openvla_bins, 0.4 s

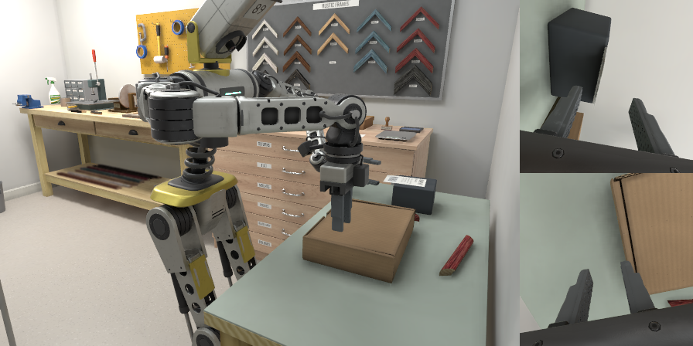R 158 92 702, 4 96 27, 51 -26 82, 34. L 365 -1 1148, 73 19 -66, -1 -96 -29, 55. Base. Camera 417, -1 -96 -29

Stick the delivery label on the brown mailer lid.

128 128 128 128 128 128 79 128 128 128 128 128 128 110 128 128 128
